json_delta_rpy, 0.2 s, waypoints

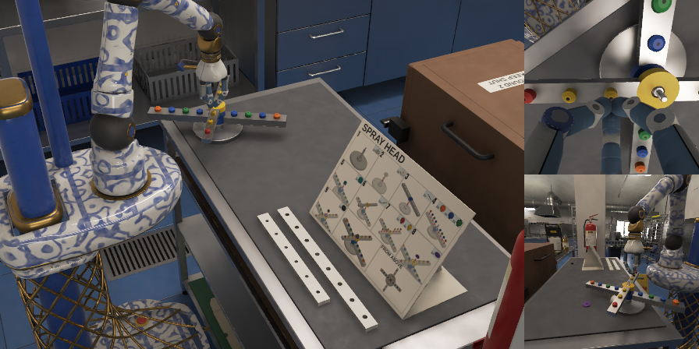R 405 204 152, 0 3 -100, 88 47 1, 0, tips 0 -8 147, 6 4 148, -7 3 147. Base. Camera -191 -1420 1206, 34 72 -61, 91 -43 0

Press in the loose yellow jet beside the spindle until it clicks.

{"arm": {"position": {"x": -0.8, "y": 0.6, "z": -18.0}, "rotation": {"roll": 0.0, "pitch": -0.1, "yaw": 0.0}, "thumb": {"thumb_x": 0.0, "thumb_y": 4.7, "thumb_z": -2.0}, "index": {"index_x": -6.8, "index_y": -3.5, "index_z": -3.5}, "middle": {"middle_x": 6.7, "middle_y": -3.6, "middle_z": -3.5}}}
